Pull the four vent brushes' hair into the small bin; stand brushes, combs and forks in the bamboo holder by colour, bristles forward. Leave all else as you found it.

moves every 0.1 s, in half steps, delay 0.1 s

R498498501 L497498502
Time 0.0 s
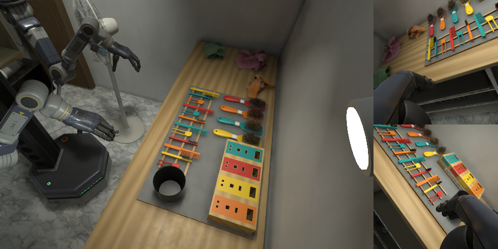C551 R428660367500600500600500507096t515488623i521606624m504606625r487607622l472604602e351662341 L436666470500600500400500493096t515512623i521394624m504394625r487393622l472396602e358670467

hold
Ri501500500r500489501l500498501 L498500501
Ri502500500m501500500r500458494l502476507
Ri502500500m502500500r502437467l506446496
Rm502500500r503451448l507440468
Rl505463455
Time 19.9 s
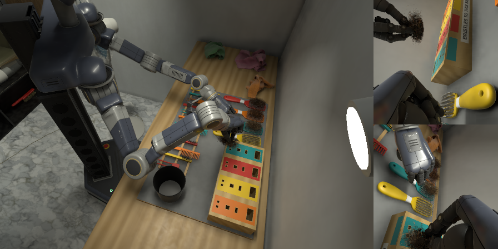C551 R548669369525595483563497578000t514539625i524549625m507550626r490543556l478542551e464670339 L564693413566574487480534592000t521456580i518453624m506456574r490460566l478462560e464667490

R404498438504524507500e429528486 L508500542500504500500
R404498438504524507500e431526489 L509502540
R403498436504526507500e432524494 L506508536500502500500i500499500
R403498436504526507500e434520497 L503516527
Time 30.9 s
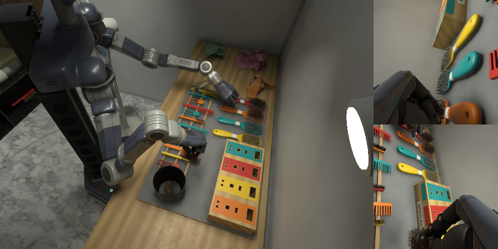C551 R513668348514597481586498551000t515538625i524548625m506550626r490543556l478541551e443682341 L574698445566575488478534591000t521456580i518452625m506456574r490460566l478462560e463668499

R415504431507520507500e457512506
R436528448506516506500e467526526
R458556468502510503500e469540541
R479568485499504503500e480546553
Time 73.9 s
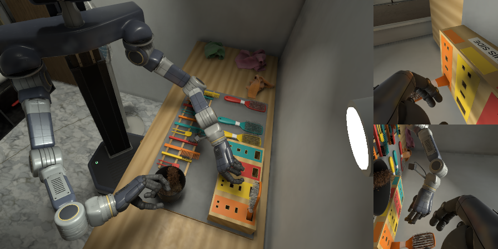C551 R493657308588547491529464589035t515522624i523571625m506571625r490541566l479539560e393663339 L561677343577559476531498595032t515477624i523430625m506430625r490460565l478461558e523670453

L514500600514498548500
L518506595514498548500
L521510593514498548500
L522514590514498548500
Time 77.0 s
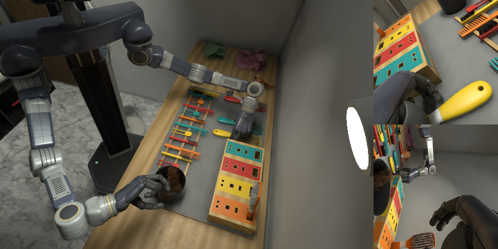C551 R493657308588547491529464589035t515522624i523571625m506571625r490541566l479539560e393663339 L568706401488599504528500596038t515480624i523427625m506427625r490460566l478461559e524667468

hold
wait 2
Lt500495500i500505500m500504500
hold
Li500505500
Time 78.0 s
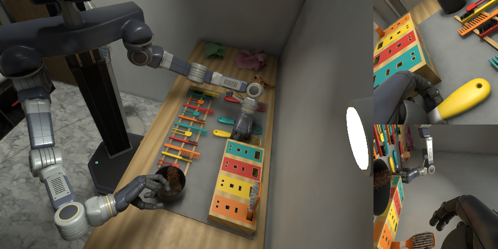C551 R493657308588547491529464589035t515522624i523571625m506571625r490541566l479539560e393663339 L568706401489599503528500596026t515474625i523435626m506431625r490460566l478461559e524667468

Lm500505500
Li500500499m500504500
Lm500504500
Lm500504501
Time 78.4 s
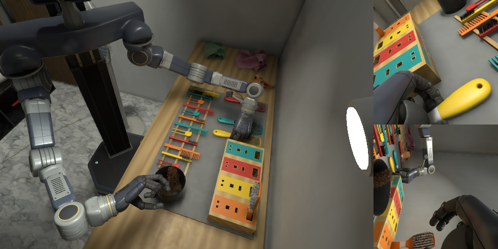C551 R493657308588547491529464589035t515522624i523571625m506571625r490541566l479539560e393663339 L568706401489599503528500596024t515474625i524434625m507436625r490460566l478461559e524667468

Lm500504500
Lt501487497i499505499m499503499r500500499l501500499
Lt502475492i499510497m499508496r500500497l501500497
Lt503467487i498514495m499513494
Li498515495r500500497l500500497
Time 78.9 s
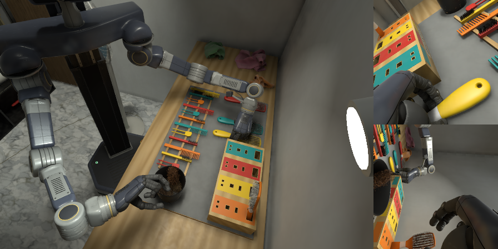C551 R493657308588547491529464589035t515522624i523571625m506571625r490541566l479539560e393663339 L568706401489599503528500596020t515471624i523435625m506437625r490460563l479461557e524667468

L498492501t503470488m499514494r500500497l500500498
L498476501l500499498
L497460499t503474490i499514496m500513494r500500497l501499498
L496454500t502479493i499511497m500510496l500499498
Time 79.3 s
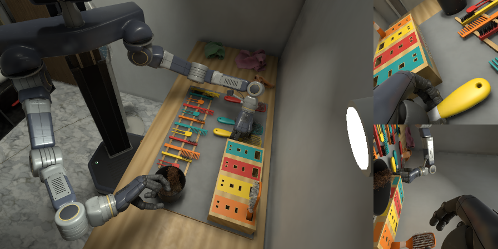C551 R493657308588547491529464589035t515522624i523571625m506571625r490541566l479539560e393663339 L569702401488599504528500596019t515470624i523435625m506437625r491460560l479460554e525665468

L497464502t502478492m500511495r500499497l500499498
L498482501t503474491i498513496m499513495l500500498
Lt503472489i498515495m499514493l500499498
Lt504470488m499515493r499499499
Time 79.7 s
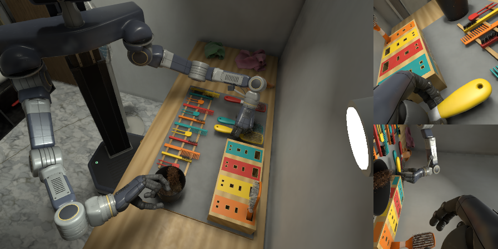C551 R493657308588547491529464589035t515522624i523571625m506571625r490541566l479539560e393663339 L569697401488599504528500596019t515470624i524436625m507437625r491459557l479459552e526664468

L496498500r499499499
hold
hold
L496468500493500478500r500499499
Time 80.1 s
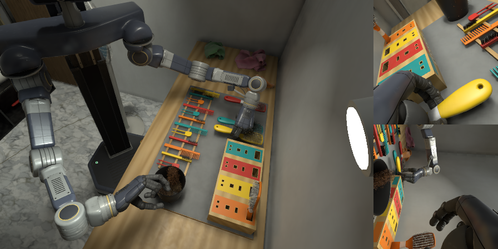C551 R493657308588547491529464589035t515522624i523571625m506571625r490541566l479539560e393663339 L568697401488599504528500596019t515470624i524436625m507437625r490458557l478458551e526664468

L491438496486500456500
L486428478485498450500e483514537
L484432453485500450500e491506515
L484436430485500450500e498504494
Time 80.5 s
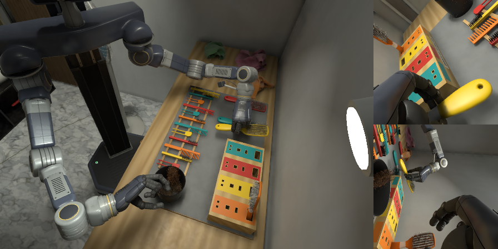C551 R493657308588547491529464589035t515522624i523571625m506571625r490541566l479539560e393663339 L568683395524597493528500596019t515470624i524436625m507437625r490457556l478458551e522667475

L485438417485500450500e503504482
L484440415485500450500e507500474
L484442415485500450500e508498469
L488448415485500450500e507500462
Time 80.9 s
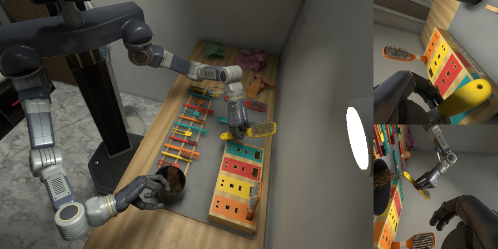C551 R493657308588547491529464589035t515522624i523571625m506571625r490541566l479539560e393663339 L566670376558580484527500596019t515470624i524436625m507437625r490457556l478458551e524667470

L493456412485500450500e505502456
L500470407485500450500
L507484403485500450500
L512496400484500449500
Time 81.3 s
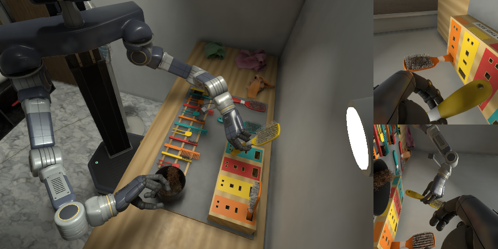C551 R493657308588547491529464589035t515522624i523571625m506571625r490541566l479539560e393663339 L568661355583550476527500596019t515470624i524436625m507437625r490457556l478458551e524668459

L516504399484500449500
L516510402486500452500
L514516410488500458500
L506526432492500472500
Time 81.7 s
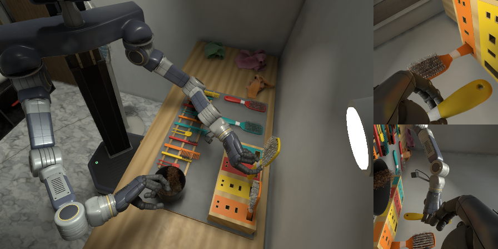C551 R493657308588547491529464589035t515522624i523571625m506571625r490541566l479539560e393663339 L572661333595515473527501596019t515470624i524436625m507437625r490457556l478458551e518675444

L499532458499500487500
L499522484500500496500
L501508497t504474490i498514495m498514493
L502502503500500500500t504480493i498511496m498511495
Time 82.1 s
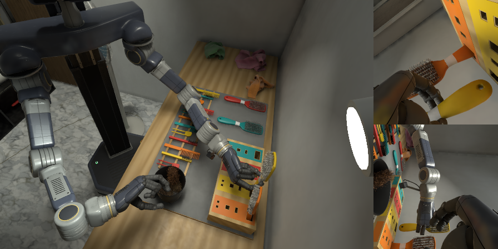C551 R493657308588547491529464589035t515522624i523571625m506571625r490541566l479539560e393663339 L572666326596509472528501596019t515470624i524436625m507437625r490457556l478458551e514678439

hold
Lt503479493i498511497m500510496
L498498501501502502500t502478493
L502502503505508508500
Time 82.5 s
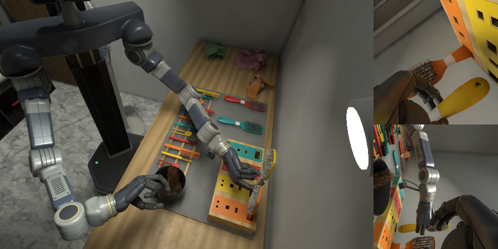C551 R493657308588547491529464589035t515522624i523571625m506571625r490541566l479539560e393663339 L572666326595510472528501596020t517471624i523435625m506438624r490457556l478458551e515678439

L506506506509514513500
L503512505506510510500t501477492i499512496
L500520504t501474491i499513496m499511495
L496528500t501478493i499511496m499509496
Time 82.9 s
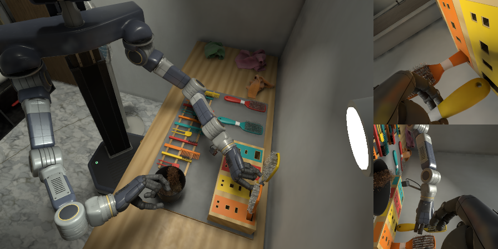C551 R493657308588547491529464589035t515522624i523571625m506571625r490541566l479539560e393663339 L573670327592518466535499594020t516471624i524436625m506438624r490457556l478458551e520673443

L497532499
L498534501
L497534502
L497536502
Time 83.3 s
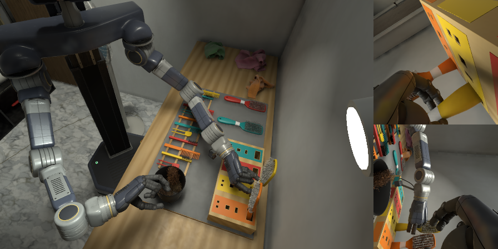C551 R493657308588547491529464589035t515522624i523571625m506571625r490541566l479539560e393663339 L573677327592518466535499594020t516471624i524436625m506438624r490457556l478458551e516677443

L498532501
L498518501
hold
L497498502
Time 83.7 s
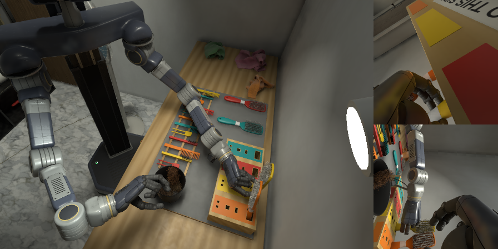C551 R493657308588547491529464589035t515522624i523571625m506571625r490541566l479539560e393663339 L573682327592518466535499594020t516471624i524436625m506438624r490457556l478458551e514679442

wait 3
L498500501t500489497i499505499m500505498
L497502502t501500500i500501500m500501500
L489498505t500501500i500498500m500498500
L479488508t500502500i500497500m500497500
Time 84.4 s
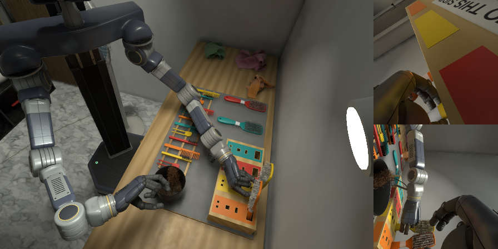C551 R493657308588547491529464589035t515522624i523571625m506571625r490541566l479539560e393663339 L573683327592518466535499594022t516473625i524435625m506437625r490457556l478458551e513680443

L470482519501500502500t500503500i500496500m500496500
L466476536502500506500m500497500
L485480569505500516500t499502500i500499500m500497500r500500503l500501503
L505486601509498525500i500499500m500497500r500501504
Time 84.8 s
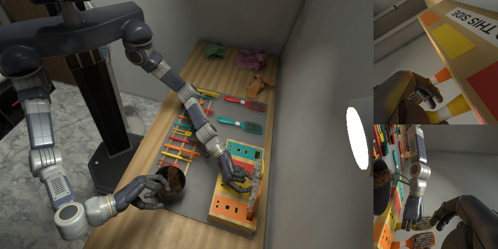C551 R493657308588547491529464589035t515522624i523571625m506571625r490541566l479539560e393663339 L566679333592521466535499594029t516476625i524431625m506433625r490457556l478458551e515680451

L515490616511498529500r500502507l501502506
L516490618512500530500l500501503
L518490617510500531500r500500503l500500503
L518490617510498531500r500500502l500500502
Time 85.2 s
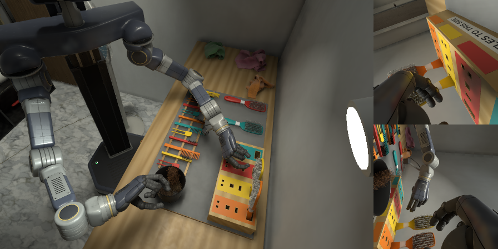C551 R493657308588547491529464589035t515522624i523571625m506571625r490541566l479539560e393663339 L570678358585543469535499594031t515476625i524431625m506431625r490459563l478460556e520671474

L518490617512498530500r500500502e503446586
L518490617512498530500m500500501e496448579
L519494616510498531500r500500502l501500501
L522496616512498533500
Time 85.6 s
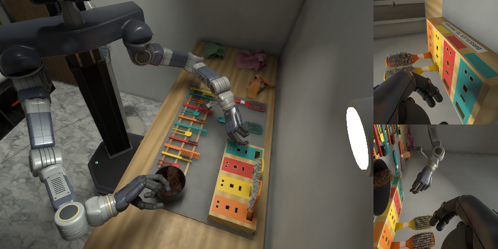C551 R493657308588547491529464589035t515522624i523571625m506571625r490541566l479539560e393663339 L573677384573563474534499594031t515476625i524430625m506430625r490459565l478460558e518662492

L524500615513498535500
L525504614511498536500l500501501
L527510613511498536500
L527514613514498536500e500470519
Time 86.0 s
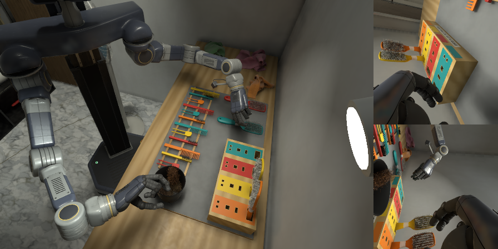C551 R493657308588547491529464589035t515522624i523571625m506571625r490541566l479539560e393663339 L577679410554582481533500594031t515476625i524430625m506430626r490459566l479461560e514657500

L529516612514498536500e508464512
L528516610513498535500e513466501
L528516610513498535500e519464493
L527516609514498536500
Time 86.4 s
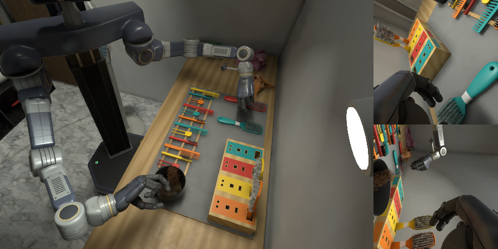C551 R493657308588547491529464589035t515522624i523571625m506571625r490541566l479539560e393663339 L583684435529595490532500595031t515476625i524430625m506430626r490459566l479461560e516650501

L523518599512498533500
L522518590511498529500
L517528572511498524500
L509548547507500515500
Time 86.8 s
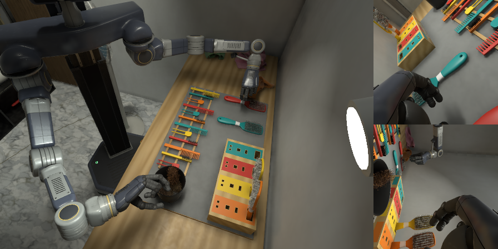C551 R493657308588547491529464589035t515522624i523571625m506571625r490541566l479539560e393663339 L588688456505600497531501595031t515476625i524430625m506430626r490459566l479461560e523643494

L503548524504500507500
L499524510
L497504502
hold
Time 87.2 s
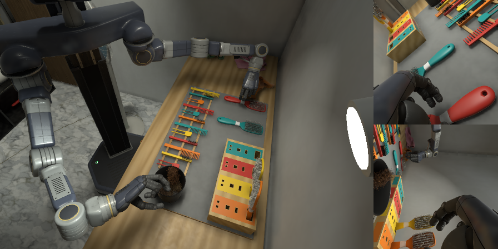C551 R493657308588547491529464589035t515522624i523571625m506571625r490541566l479539560e393663339 L588696461500600499531501595031t515476625i524430625m506430626r490459566l479461560e525645491

hold
L498514497500502500500t500503500i500496501m500496500
L498530494502506499500
L498534494i500497500
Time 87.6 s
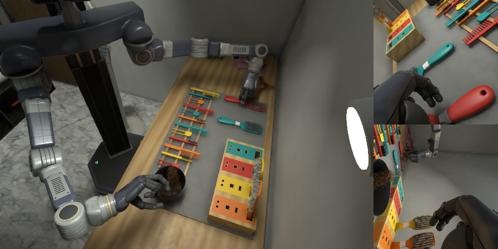C551 R493657308588547491529464589035t515522624i523571625m506571625r490541566l479539560e393663339 L588699461500600500532500595035t515478625i524428626m506428626r490459566l479461560e525646489

L498530497500504500500
L496524500
L496520500
hold
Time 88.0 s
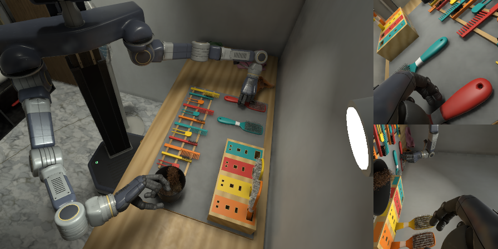C551 R493657308588547491529464589035t515522624i523571625m506571625r490541566l479539560e393663339 L588705460500600500535500594038t515479625i524427625m506427626r490459566l479461560e526648486

L497502499
hold
hold
Lt500493500i500505500m500505500
hold
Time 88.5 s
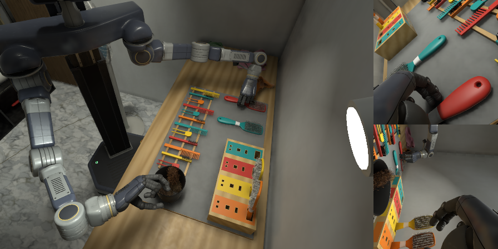C551 R493657308588547491529464589035t515522624i523571625m506571625r490541566l479539560e393663339 L588706460500600500535500594037t515479625i524428625m506428625r490459566l479461560e526648486

Li500505500m500505500
Lt500493500i500505500m500505500
Lt500493499i500505500m500505500
Lt500493499i500505500m500505500
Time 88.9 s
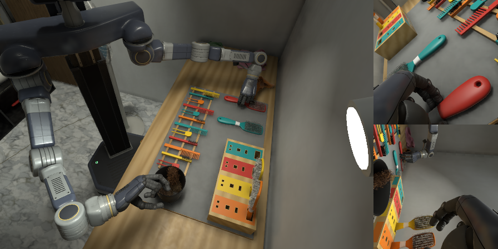C551 R493657308588547491529464589035t515522624i523571625m506571625r490541566l479539560e393663339 L589706460500600501535499594024t515474625i524434626m506435626r490459566l479461560e526648486

Lt500498499i500501500m500505500
Li500502500m500501500
Lt501486496i499506498m500505497r500500498l500500499
Lt502474491i498511496m500509495r500500497l501500497
Lt503467487i497516494m499514493r500500497
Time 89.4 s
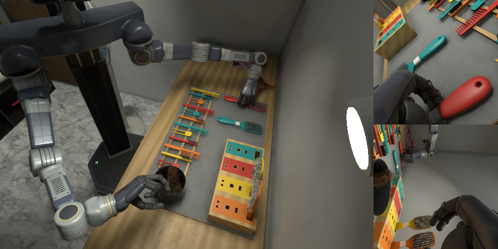C551 R493657308588547491529464589035t515522624i523571625m506571625r490541566l479539560e393663339 L588706460500600500535500594021t515472624i524436625m506437625r490459565l478461559e526648486

Lt503469488r500500497l501499497
L497490502r500500497l501499497
L498474501r500500497
L498460501r500500497l500500498e501478509
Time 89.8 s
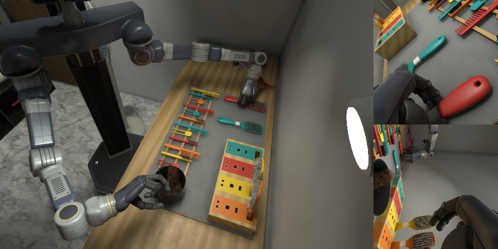C551 R493657308588547491529464589035t515522624i523571625m506571625r490541566l479539560e393663339 L588705460500600500535500594019t515471624i523436625m506437625r490459561l479460555e526647487

L496454500
L496464500r500499497l500500498
hold
hold
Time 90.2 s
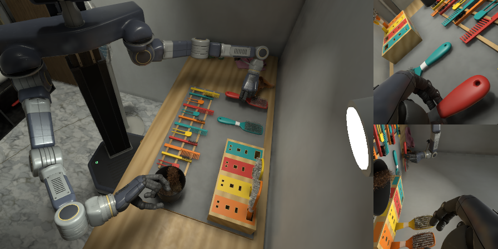C551 R493657308588547491529464589035t515522624i523571625m506571625r490541566l479539560e393663339 L588697460500600500535500594019t515471624i523436625m506437625r490459558l479460553e526644489

Lr499499498l500499499
hold
R497494502 L496492500
R497482502e501478497 L496480500r500499499l500499499e502482499
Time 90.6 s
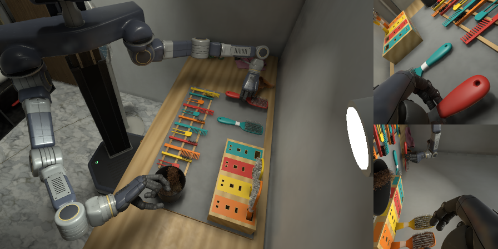C551 R493657308588547491529464589035t515522624i523571625m506571625r490541566l479539560e393663339 L588697460500600500535500594019t515471624i523436625m506437625r490458556l478459552e526644489

R496464500e499460498 L497464502e502464496
R496452500e502452499 L498452501e502454496
R497448502e503452498 L496446500e502456499
R498452501e503454498 L497448499e502458499
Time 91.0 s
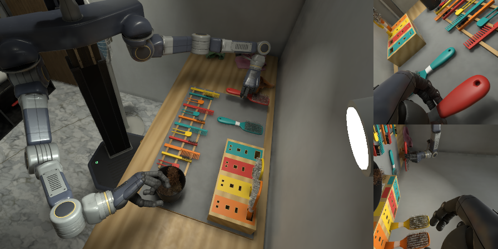C551 R493649308588547491529464589035t515522624i523571625m506571625r490541566l479539560e392654339 L588689460500600500535500594019t515471624i523436625m506437625r490457556l478458551e526635489

R498462501e504460500 L497460499e502462496
R497466502e503464501 L497466499e501466494
R497474502e501466502 L496474500e501468494
R496488500e501478502 L496486500e501480494
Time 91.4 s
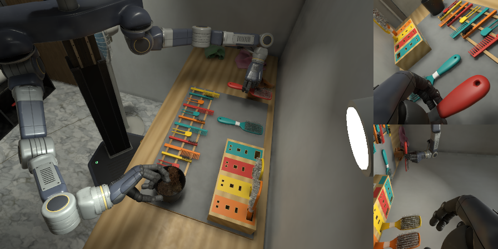C551 R493640308588547491529464589035t515522624i523571625m506571625r490541566l479539560e392646339 L589680460500600500535500594019t515471624i523436625m506437625r490457556l478458551e526627489

hold
hold
hold
hold
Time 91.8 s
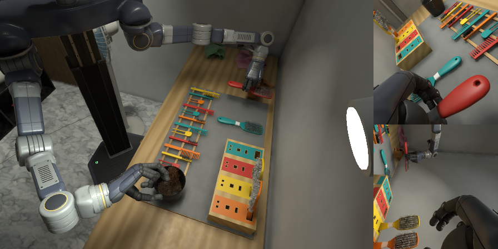C551 R493640308588547491529464589035t515522624i523571625m506571625r490541566l479539560e392645339 L588680460500600500535500594019t515471624i523436625m506437625r490457556l478458551e526626489

R497520502 L492490479497500488500
R497542502 L485482455492498477500
R497550502499500498500 L480478446489498471500
R496540500 L481474436488500467500
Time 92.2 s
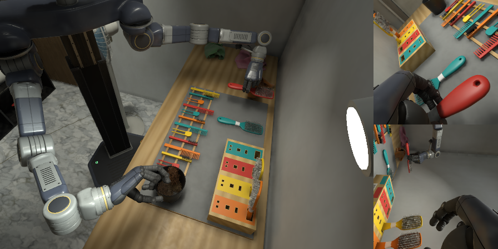C551 R493646308588547491529464589035t515522624i523571625m506571625r490541566l479539560e392648341 L587678453511599497534499594019t515471624i523436625m506437625r490457556l478458551e519631498

L476472418486500459500
L473468406483500454500e456544531
R497498502 L472466404482500452500e461542520
L472468404482500450500e466544510
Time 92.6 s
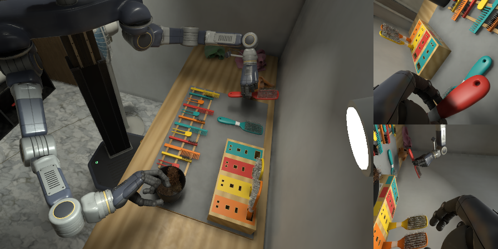C551 R493650308588547491528464589035t515522624i523571625m506571625r490541566l479539560e392649341 L584671434542590487533498594019t515471624i523436625m506437625r490457556l478458551e510641505

L474470403482500450500
L476470399483500451500
L478474395483500451500
L481482389483500454500
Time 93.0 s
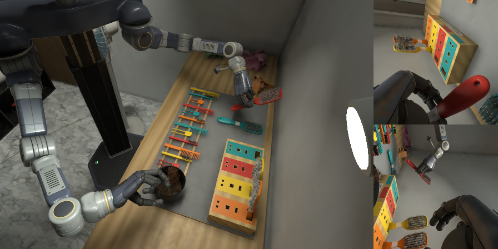C551 R493650308588547491528464589035t515522624i523571625m506571625r490541566l479539560e392649341 L580664412572566477532498595019t515471624i523436625m506437625r490457556l478458551e505651502

L487488383484500456500
L491492378485500458500
L492498377487500461500
L496502379488498463500
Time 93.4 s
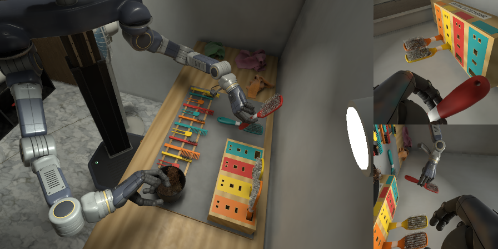C551 R493650308588547491528464589035t515522624i523571625m506571625r490541566l479539560e392649341 L579661385589536471531499595019t515471624i523436625m506437625r490457556l478458551e507663486

L498504378488498463500
L497508383489500464500
L497512391491500468500
L496522412494498475500
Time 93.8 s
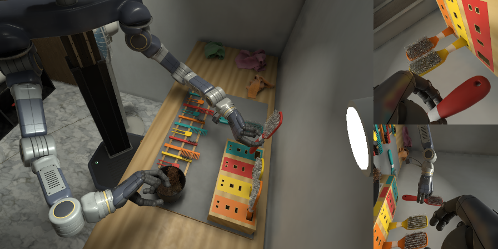C551 R493650308588547491529464589035t515522624i523571625m506571625r490541566l479539560e392649341 L579661358595508470530499595019t515471624i523436625m506437625r490457556l478458551e503673462

L494532442498498485500
L496528472498500494500
L499514491
L501504502500500500500
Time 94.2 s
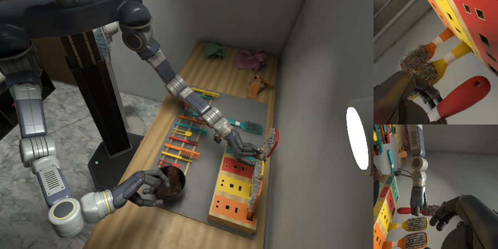C551 R493650308588547491528464589035t515522624i523571625m506571625r490541566l479539560e392649341 L579666347596498471529499596019t515471624i523436625m506437625r490457556l478458551e498676453

hold
Lt502471489i499516495
hold
hold
